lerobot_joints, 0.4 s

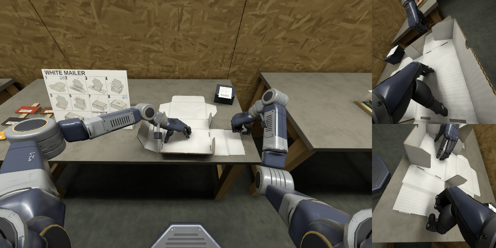R joints 20 46 -7 66 33 -107 -75, 543 -265 34, -6 -18 -98, 30 93 -19, 0, tips 17 24 106, 20 35 72, 6 40 64, -10 40 66, -21 39 60. L joints 32 79 -103 75 108 -42 -42, 530 42 13, 1 -2 -100, -29 96 -2, 96, tips 16 15 122, 21 -103 125, 3 -111 123, -13 -107 121, -28 -103 103. Torso joints 530. Base. Head 0 48. Camera 108 -1 590, 67 0 -74, 0 -100 0
{"right_j1.pos": 19.6, "right_j2.pos": 46.1, "right_j3.pos": -6.9, "right_j4.pos": 66.1, "right_j5.pos": 32.8, "right_j6.pos": -107.3, "right_j7.pos": -75.4, "right_grip.pos": 0, "right_thumb_x.pos": 16.9, "right_thumb_y.pos": 23.9, "right_thumb_z.pos": 106.3, "right_index_x.pos": 19.9, "right_index_y.pos": 35.3, "right_index_z.pos": 72.4, "right_middle_x.pos": 5.6, "right_middle_y.pos": 39.8, "right_middle_z.pos": 63.6, "right_ring_x.pos": -9.9, "right_ring_y.pos": 39.8, "right_ring_z.pos": 66.4, "right_little_x.pos": -20.9, "right_little_y.pos": 39.0, "right_little_z.pos": 59.7, "left_j1.pos": 31.5, "left_j2.pos": 78.6, "left_j3.pos": -103.4, "left_j4.pos": 74.6, "left_j5.pos": 107.6, "left_j6.pos": -42.0, "left_j7.pos": -41.7, "left_grip.pos": 100, "left_thumb_x.pos": 15.6, "left_thumb_y.pos": 15.5, "left_thumb_z.pos": 121.8, "left_index_x.pos": 20.7, "left_index_y.pos": -102.7, "left_index_z.pos": 125.1, "left_middle_x.pos": 3.3, "left_middle_y.pos": -111.4, "left_middle_z.pos": 122.8, "left_ring_x.pos": -12.6, "left_ring_y.pos": -107.2, "left_ring_z.pos": 121.2, "left_little_x.pos": -28.1, "left_little_y.pos": -103.1, "left_little_z.pos": 102.9, "t1.pos": 529.6, "forward.pos": 0.0, "left.pos": 0.0, "turn_left.pos": 0.0, "pan.pos": 0.0, "tilt.pos": 47.9}

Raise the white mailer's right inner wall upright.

{"right_j1.pos": 21.7, "right_j2.pos": 42.6, "right_j3.pos": -7.7, "right_j4.pos": 67.0, "right_j5.pos": 31.6, "right_j6.pos": -106.2, "right_j7.pos": -78.9, "right_grip.pos": 0, "right_thumb_x.pos": 16.9, "right_thumb_y.pos": 24.3, "right_thumb_z.pos": 106.3, "right_index_x.pos": 20.1, "right_index_y.pos": 35.6, "right_index_z.pos": 72.6, "right_middle_x.pos": 5.7, "right_middle_y.pos": 39.6, "right_middle_z.pos": 64.4, "right_ring_x.pos": -10.0, "right_ring_y.pos": 39.9, "right_ring_z.pos": 66.6, "right_little_x.pos": -20.6, "right_little_y.pos": 39.1, "right_little_z.pos": 59.7, "left_j1.pos": 30.8, "left_j2.pos": 77.3, "left_j3.pos": -104.3, "left_j4.pos": 72.9, "left_j5.pos": 107.4, "left_j6.pos": -42.5, "left_j7.pos": -42.8, "left_grip.pos": 97, "left_thumb_x.pos": 14.6, "left_thumb_y.pos": 5.8, "left_thumb_z.pos": 124.7, "left_index_x.pos": 20.9, "left_index_y.pos": -102.7, "left_index_z.pos": 124.9, "left_middle_x.pos": 4.2, "left_middle_y.pos": -105.1, "left_middle_z.pos": 125.7, "left_ring_x.pos": -12.7, "left_ring_y.pos": -107.2, "left_ring_z.pos": 121.3, "left_little_x.pos": -28.4, "left_little_y.pos": -104.2, "left_little_z.pos": 101.7, "t1.pos": 528.5, "forward.pos": 0.0, "left.pos": 0.0, "turn_left.pos": 0.0, "pan.pos": 0.0, "tilt.pos": 47.9}
